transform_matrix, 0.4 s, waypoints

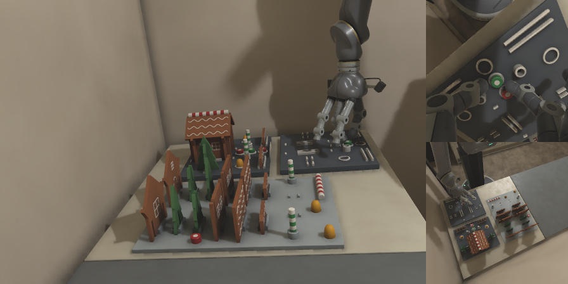R 366 -307 53, 6 6 -100, 72 69 8, 27, tips 0 -27 176, 30 107 170, 0 24 178, -30 107 170. Base. Camera 650 856 446, 9 -95 -30, -99 -5 -13
matrix: -0.690 0.721 0.061 0.366 0.723 0.688 0.056 -0.307 -0.002 0.083 -0.997 0.053; gripper: 0.027; thumb: 0.000 -0.027 0.176; index: 0.030 0.107 0.170; middle: 0.000 0.024 0.178; ring: -0.030 0.107 0.170
base: 0.000 0.000 0.000

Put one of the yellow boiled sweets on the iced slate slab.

matrix: -0.690 0.722 0.060 0.366 0.724 0.687 0.057 -0.307 -0.001 0.083 -0.997 0.073; gripper: 0.025; thumb: 0.000 -0.026 0.175; index: 0.030 0.123 0.158; middle: 0.000 0.023 0.178; ring: -0.030 0.123 0.158
base: 0.000 0.000 0.001
